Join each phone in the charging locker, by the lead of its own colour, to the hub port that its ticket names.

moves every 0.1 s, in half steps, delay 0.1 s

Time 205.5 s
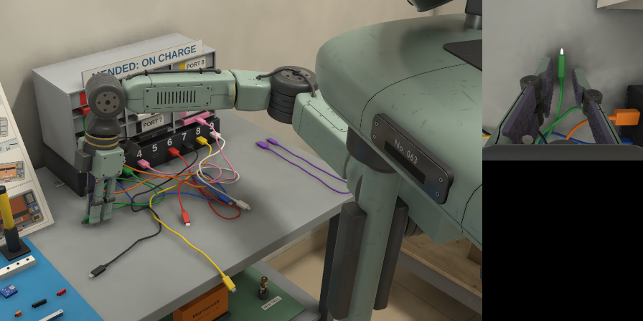C531 R432676494485598490432497573023e529622521

R500502498500500500500
R500502500
R500502500500500500477
hold
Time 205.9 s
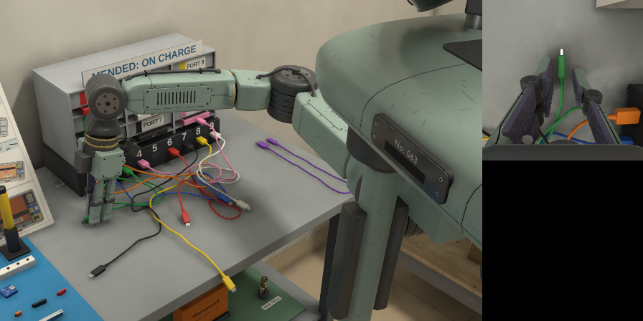C531 R432676494485598491433496574023e529622521

hold
hold
hold
hold
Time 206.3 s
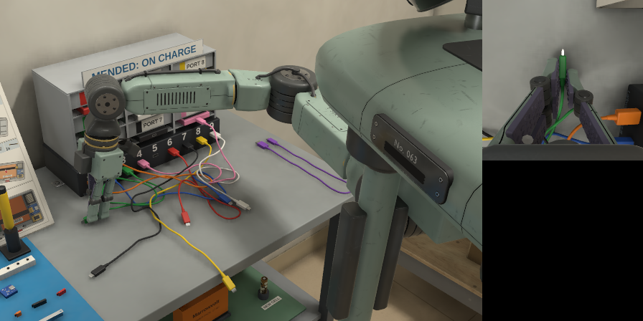C531 R432676494485598491433496574007e529622521

hold
hold
hold
hold
R503500492500496498500
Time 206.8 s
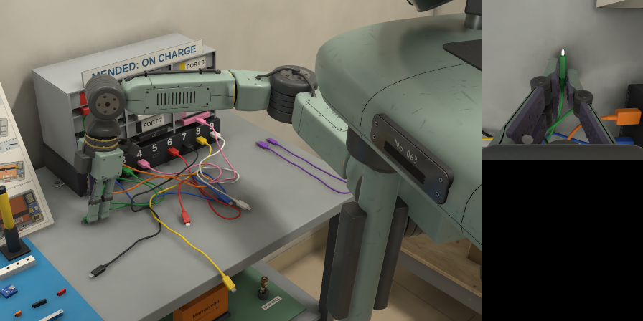C531 R432676494485598492433496574007e529622521

R509498483502492496500
R515496467504482494500e492486495
R519498456505472490500e481482489
R520500454507470487500
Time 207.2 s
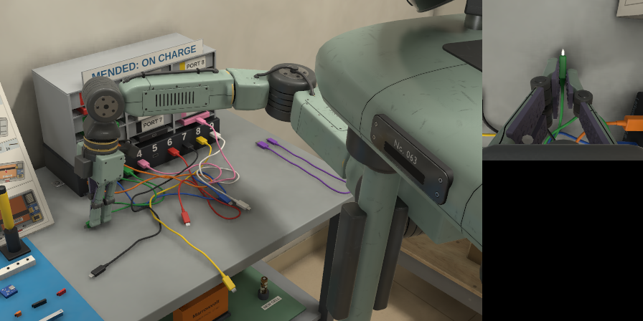C531 R434676489489599492426497567007e528621520

R519502456507474489500
R514504469505482494500
R509506481502490496511
R503506492
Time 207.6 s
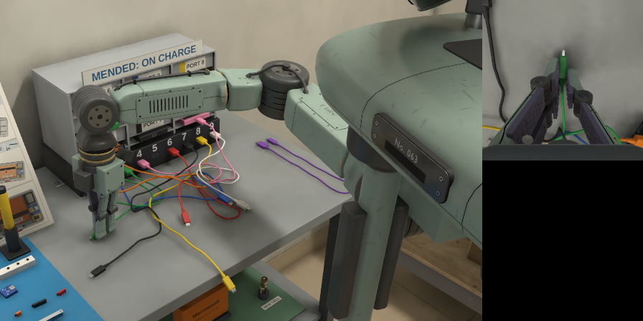C531 R438676481496600496416499554007e524619518

hold
R500500500
R500498500500500500512
R500492500498500500500
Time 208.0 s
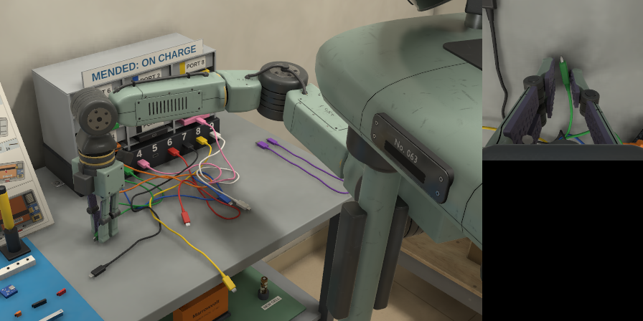C531 R438677480497600495415500553019e523619518

R502482502494500502500
R505472508489500507500
R507468513487500509500e536500517
R507472511489500507500
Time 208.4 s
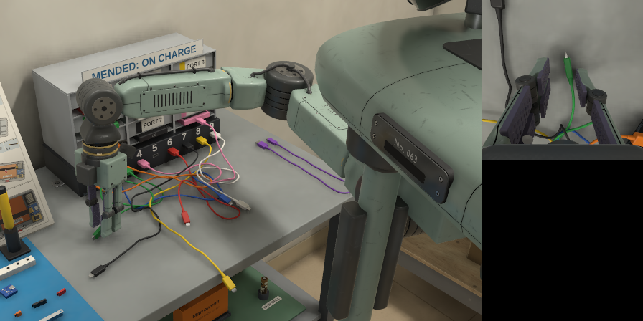C531 R439672481494599490415500553030e526619519

R505482508492500505500
hold
hold
R500500500
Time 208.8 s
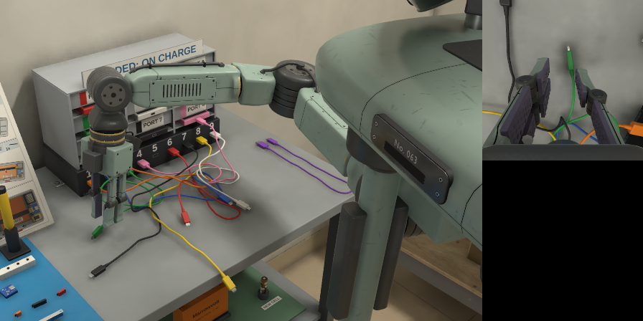C531 R439669483491598485415500553030e530620521

hold
hold
hold
hold
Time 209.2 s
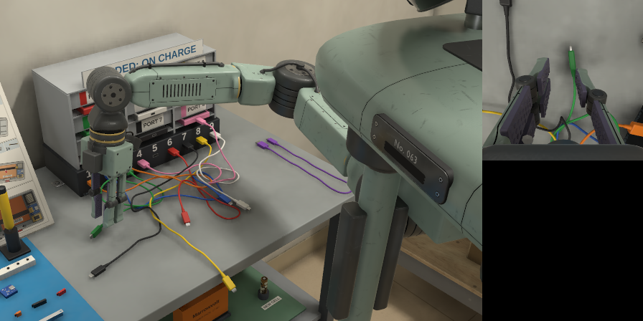C531 R439669483491598485415500553030e530620521

hold
hold
hold
R494502502499496490484
R486504505498492480500
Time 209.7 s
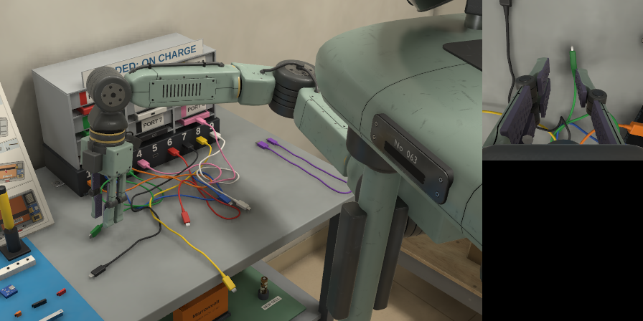C531 R439669483491598485415500553030e530620521

R479508508497488468500
R479508508499484458500
R478512506498484456500
R480518504499486462500e410494427
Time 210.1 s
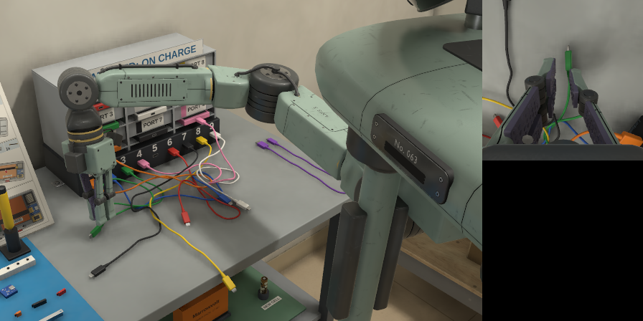C531 R436670484514598484413520546014e515619513

R488520503500490478500e448488452
R496516502e485490483
R500512502502500500500
R500510502
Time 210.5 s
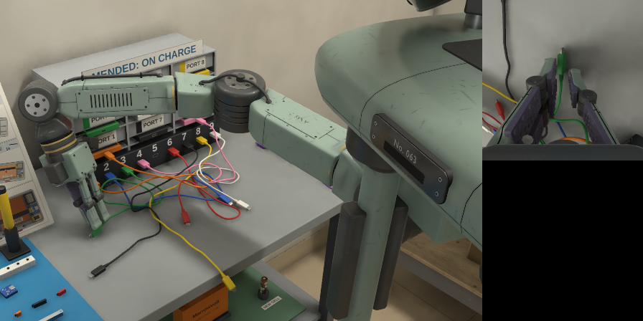C531 R433674485533593484415536539014e503618502

hold
R500502500
R504502498
R506502498
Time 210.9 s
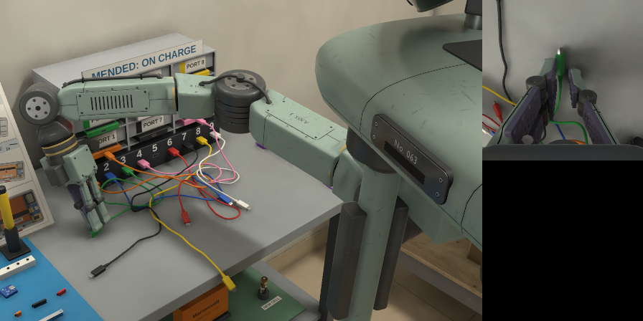C531 R433675485533593485416536539014e503618502

R508502497
R508502497
R508504495
R506504496
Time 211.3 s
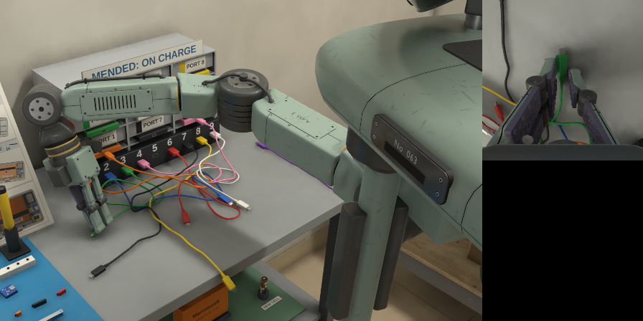C531 R435675484533593485415536539014e504618504

R504502498
R504502500
hold
R502500500
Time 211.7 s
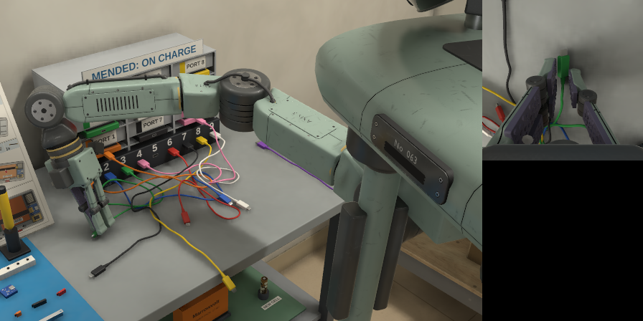C531 R436676484533593485415536539014e505618505

R504500498
R506500498500500502500
R506500500499502516500
R506500500498504530500e564492549
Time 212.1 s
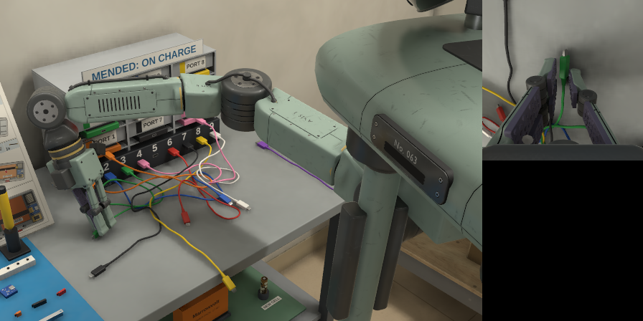C531 R436676484532593485415536539014e506618506

R508500501497504538500
R506500502497502538500
R506502502497502538500e574526546
R504502500497504532486
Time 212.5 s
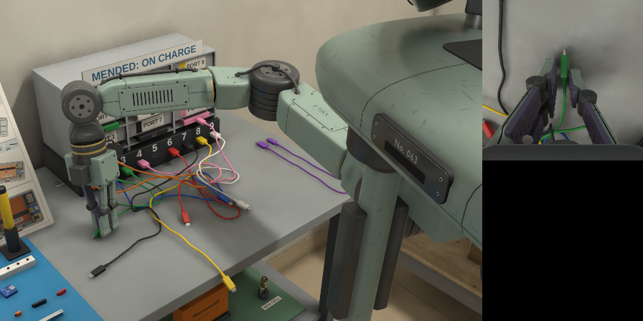C531 R438676484507598484410513541014e521618516

R502500500497502518500
R500500500498500506500
hold
hold
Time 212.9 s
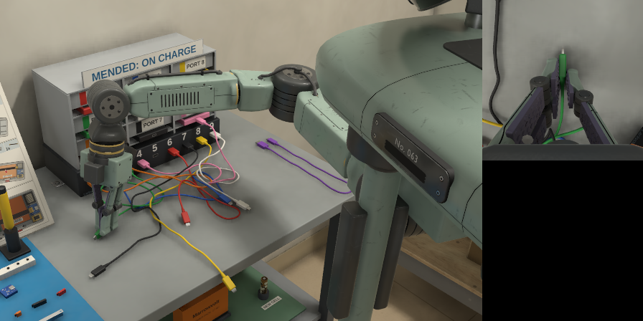C531 R438676484492598482409500542008e530622521

hold
hold
hold
R500488500
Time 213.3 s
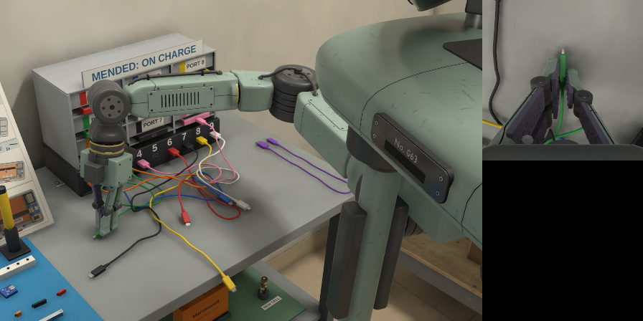C531 R438676484492598482409500542007e530622521

R502472500498502500500
R502450504493514507500e525480508
R507436507485528515500
R509438509476540520500
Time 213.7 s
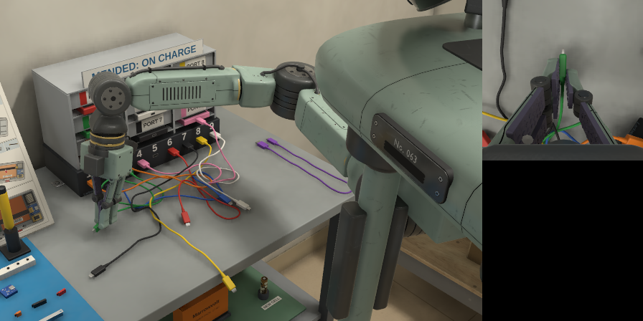C531 R439671484489597480411499546007e532620522

R511444511466548523500
R511454515460552523500e590536525
R511458515457552520500
R511460515453552518500
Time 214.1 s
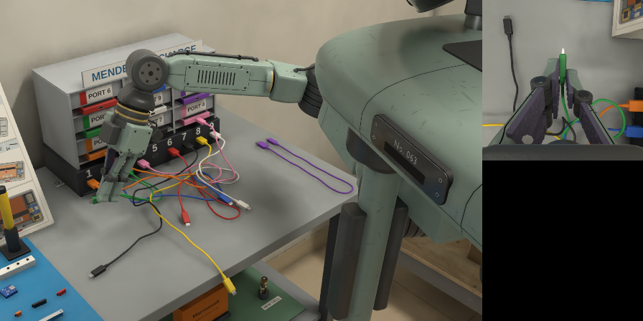C531 R441659486465588467432500573007e548624527

R511464515451548516500
R511468517449544512500e568556500
R511468517445544509500e568554496
R513470517442542507500e561558491
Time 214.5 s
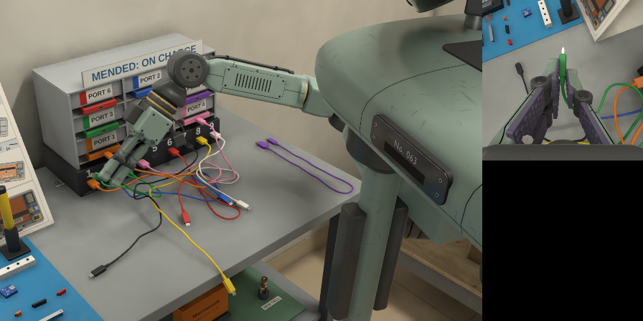C531 R443650490441568457461524589007e565635529

R514470519440538505500e555560487
R512474521446530504500e545554486
R509482517456524502500e533544487
R507488511470514500500e521528490
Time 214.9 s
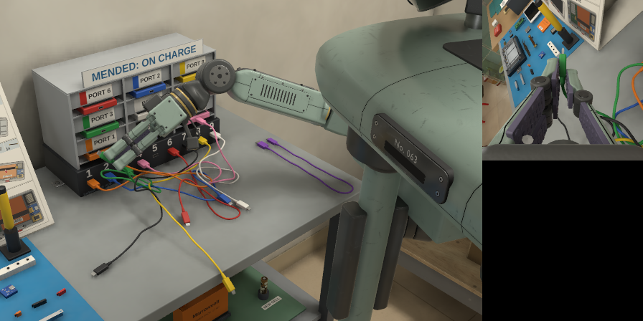C531 R446644494426546451484559579007e577647526

R504494506482508501500
R502498502
R500500500
hold
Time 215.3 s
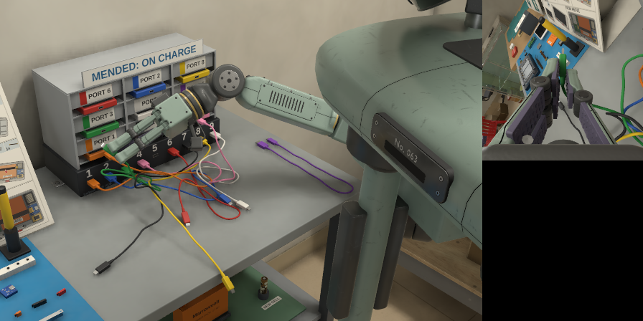C531 R447643496422538450489570570007e580651525

hold
hold
hold
Re513466507
Re519438511
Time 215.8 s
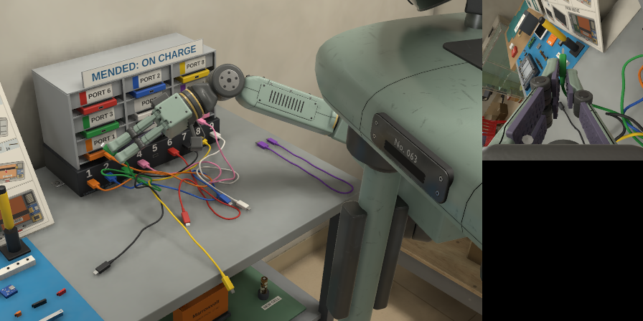C531 R447643496422538450489570570007e580651525

Re517428509
Re519426507
Re514426503
Re510434503
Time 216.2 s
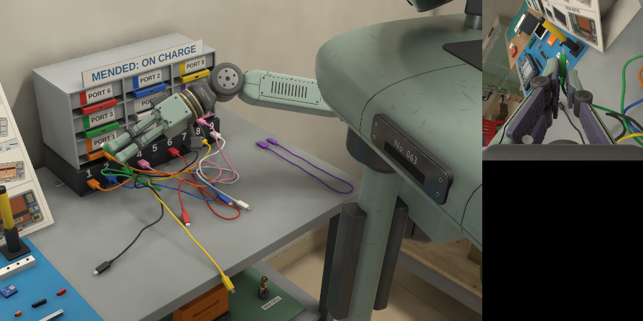C531 R447643496422538450489570571007e584636527

Re506434500
hold
Re500482500
hold
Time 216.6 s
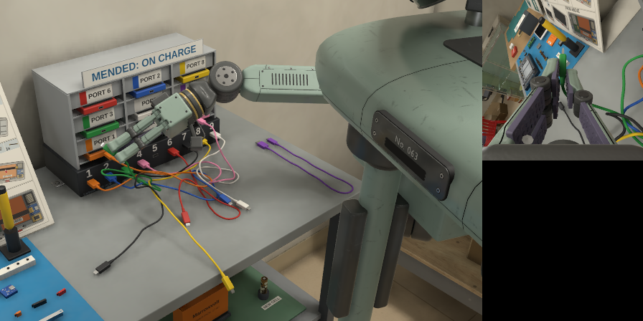C531 R447643496422538450489570570007e585624527

hold
R504498504486504497500
R507496511474508498500e514542499
R512496523458512497500e522576494
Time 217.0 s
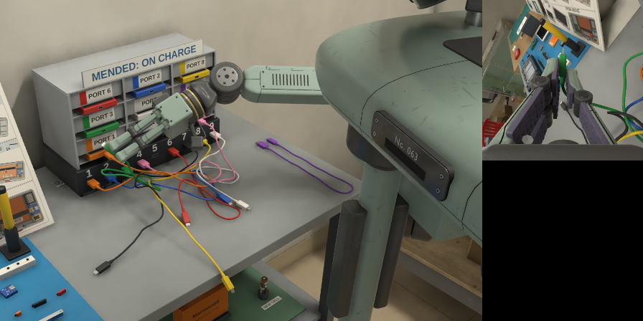C531 R448642496421535450492575566007e586624527

R517498533446516498500e525606486
R515504541442516497500e522622478
R510512543442512497500e506616475
R494516547441508495500e484608475
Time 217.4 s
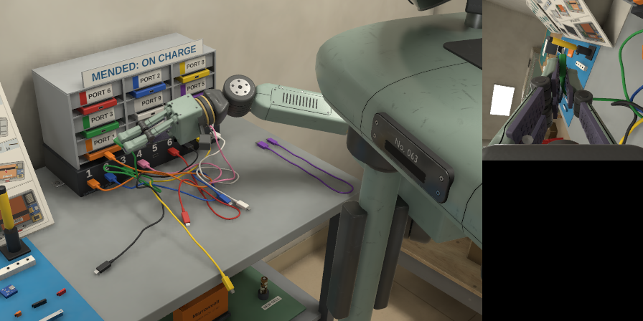C531 R451643504416517448499595533007e590644524

R478518548448506496500e466598475
R466518547466504497500e451570484
R461516543e452530498
R470510531e464504505
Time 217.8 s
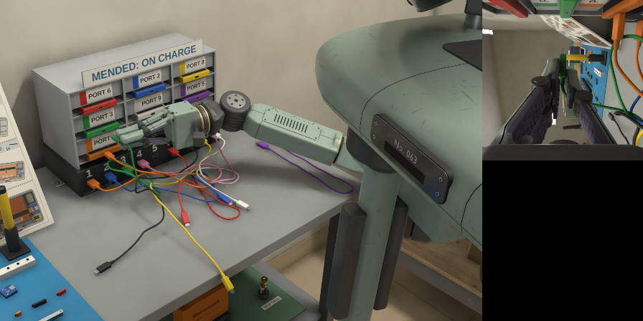C531 R446646514415502448502600501007e584665519

R483504517e482498503
R493500509e494496502
hold
hold
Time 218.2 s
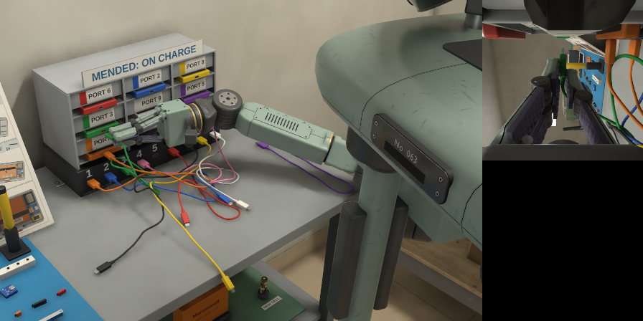C531 R442647517414503448502600502007e578665520

hold
Re504490504
Re509470511
Re513454517
Re513448517
